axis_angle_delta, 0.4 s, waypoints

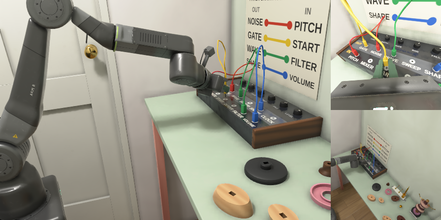R 760 -96 97, 84 24 -49, 28 -96 0, 12. Base. Camera 199 -816 401, 39 84 -38, 89 -45 -8

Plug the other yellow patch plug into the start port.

position: 0.0 0.0 -1.4; gripper: 0.0
base: 0.0 0.0 0.0
